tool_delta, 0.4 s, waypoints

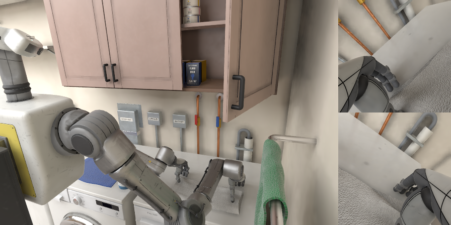R 291 736 888, 2 100 2, 50 -3 87, 104, tips 8 -18 130, 24 108 136, 7 113 136, -11 113 131. L 34 731 1013, 4 100 5, -58 6 -81, 45, tips 14 -20 134, 25 -81 135, 7 -82 135, -11 -82 131. Camera 754, -2 32 95, 100 5 0

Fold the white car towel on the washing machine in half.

R500505504499500500489t502516505i500504499m500500499r500500500 L501500502500500500501t500501501i500500500m500500500r500500500
